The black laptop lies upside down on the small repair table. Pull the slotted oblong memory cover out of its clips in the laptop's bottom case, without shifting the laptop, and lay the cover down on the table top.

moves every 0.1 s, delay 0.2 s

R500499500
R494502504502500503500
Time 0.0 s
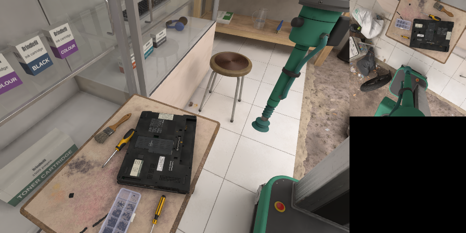C547 R542570310490599486483512598040e632463281

R486507510506500507500
R477513516509500511500
R469516521511501514500
R466520525512501515500
R464523526513501515500
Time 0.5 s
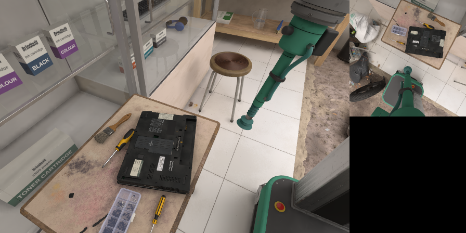C547 R533575317476597498483498598040e632463281

R463525525513501515500
R464526525513501516500
R466528525511501513500
R467529524508500509500
R467531523505500504500
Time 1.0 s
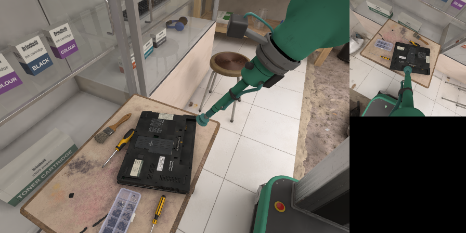C547 R514589331453587518487473596040e622468285

R470532522501500498500
R473532520499500494500
R478530516497500491500
R482527513496499489500
R483526512496499489500
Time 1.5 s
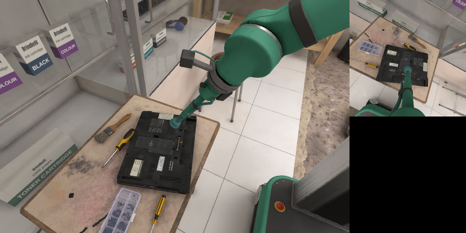C547 R498606342459589518485474595040e600481296

R485528510495499488500
R488529509495499487500
R491526507495500487500
R494522504494500487500
R496519502494499488500
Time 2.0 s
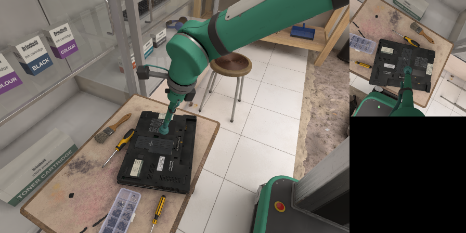C547 R490622348482598509479488597040e580499305

R498517501495499489500
R500513500496499491500
R500506500498500495500
R501501500
hold
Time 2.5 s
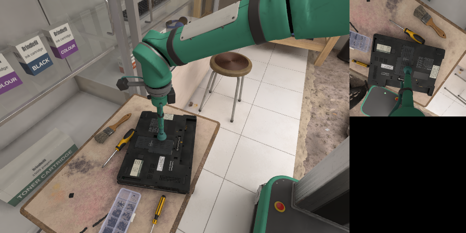C547 R489630348501600500477500597040e569517311

hold
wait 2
R500497499
hold
hold
Re506512497
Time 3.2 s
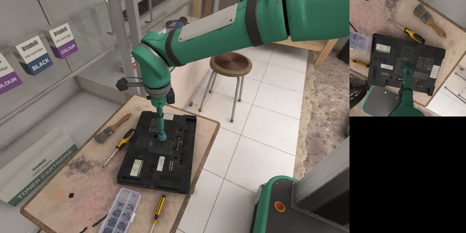C547 R489630348500600500477500597040e569516311

Re506512497
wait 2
R501508499
R501517499500499500460
R501517499
R500510500500500501500
R500505499
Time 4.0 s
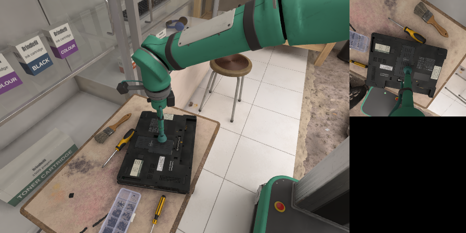C547 R489635348501600500476500597040e568519311

hold
R501501498
R501501498
R500501497
hold
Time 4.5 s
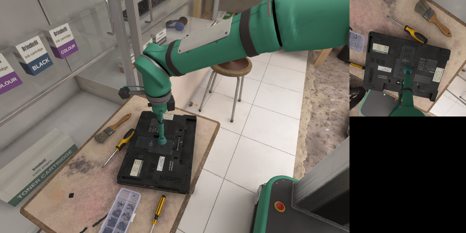C547 R489637348500600500476500597000e568520311

R500501498
R501501498
R501500499
R501499499499500500500
R500498500496500500500
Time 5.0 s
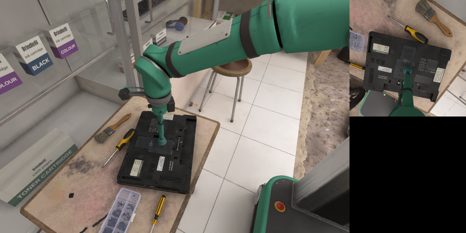C547 R489637348499600500476500597000e568520311

R500497500492500501500
R499496501489500502500
R499496501489500502500
R499496501490500502500
R499497501493500502500
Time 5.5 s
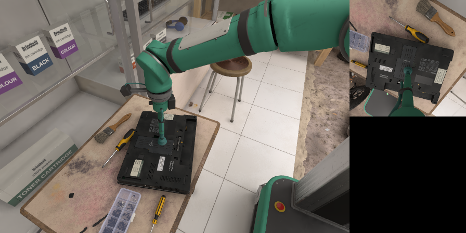C547 R489637347499599489476511596000e569524316

R499498500496500501500
hold
hold
hold
hold
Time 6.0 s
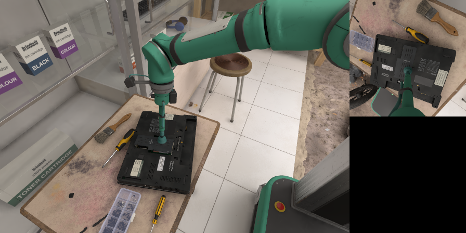C547 R489636348497598479476519595000e569526319

hold
R499500499
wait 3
R500493499
R501486500500499500500
R505483503502493501500
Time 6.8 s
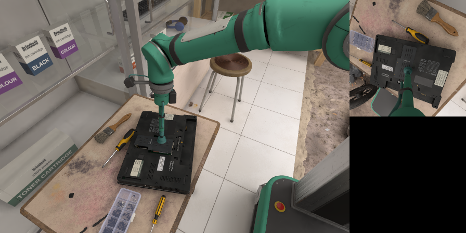C547 R489635348497598479476519595000e569526319

R510486505504486502500
R516487508505482502500
R521487511505482501500
R523489512506482501500
R523491512506482501500
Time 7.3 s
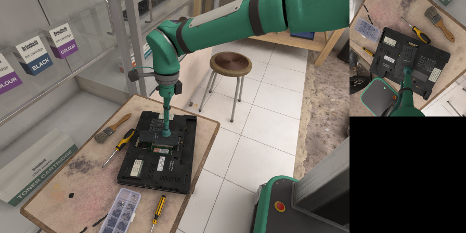C547 R495628352497599485453512587000e574515318

R524493513506482500500
R525495513506482500500
R524496513505481500500
R524497513505481499500
R525499513505482499500
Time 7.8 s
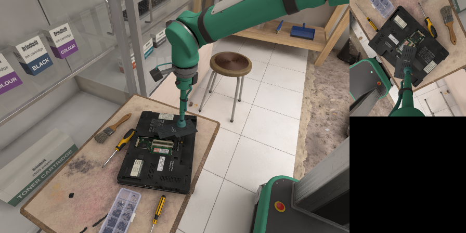C547 R507624358498600494428503569000e580505317

R524500513504482499500
R524503513502482499500
R523506513501482500500
R522510512500482500500
R519516510500482499500
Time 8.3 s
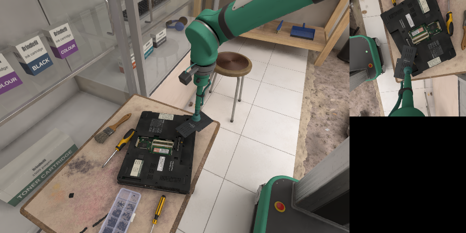C547 R522626366500600500407500537000e588498318

R513520507501482500500
R508522504501482500500
R504523503501482500500
R502523501500482500500
R500519500500482500500
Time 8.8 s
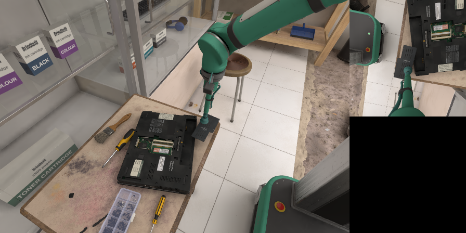C547 R529636370500600500400500503000e588502322

R499514500500483501500
R500511499500489501500
R500508500
R500506500
R500506499
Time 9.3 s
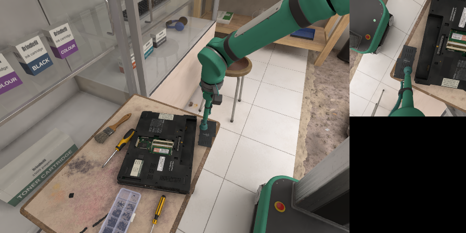C547 R529644370500600500402500480000e587506324

hold
hold
R500504499500500501530
hold
hold
hold
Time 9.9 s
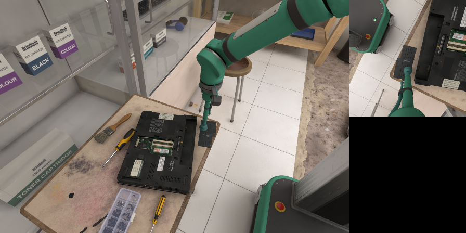C547 R529644370501600500402501480000e586507324

hold
R501500500
hold
hold
R501500499
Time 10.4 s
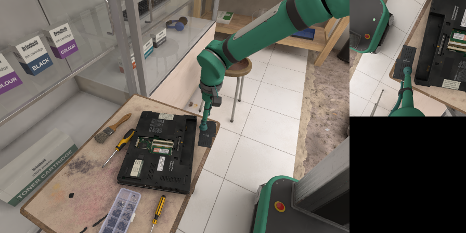C547 R528645370500600500402500480040e586507324

R501498499
R501495499
R501490499
R502483498502500503500
R502475498507500508500
R503471497510501512500
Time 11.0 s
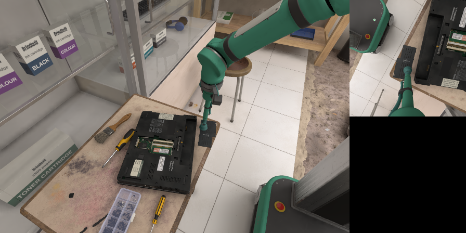C547 R529642370499600500402499480040e588503322

R506469494510500513500
R509467492510500513500
R512468490510500513500
R515470487510500512500
R517473486509500511500
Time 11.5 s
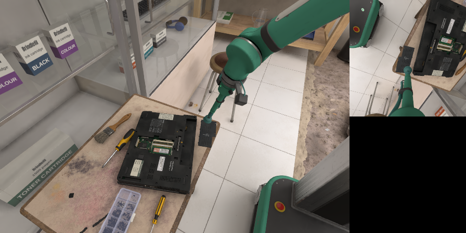C547 R532626367477596518404481478040e605484309

R518476485508500510500
R517482487506500507500
R514486489
R508491493
R503496497
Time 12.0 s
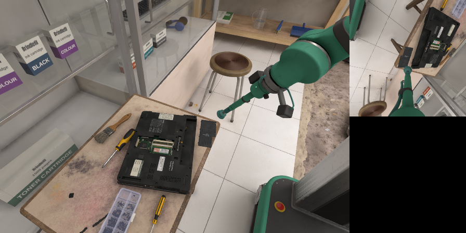C547 R541614360460586531409468474040e620474297

hold
hold
hold
hold
hold
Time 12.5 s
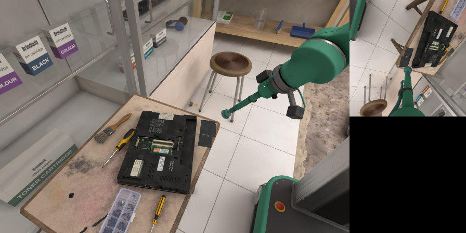C547 R542613359461587531409468474040e621473296

hold
hold
hold
hold
hold
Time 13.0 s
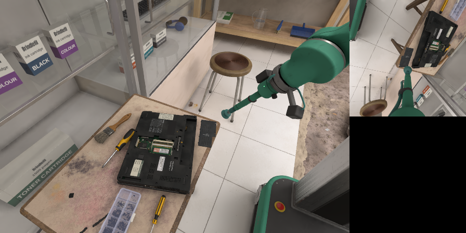C547 R542613359461587531409468474040e621473296

hold
hold
hold
hold
hold
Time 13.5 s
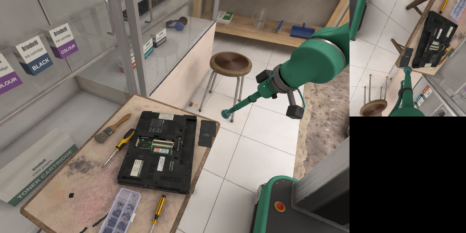C547 R542613359461587531409468474040e621473296

done
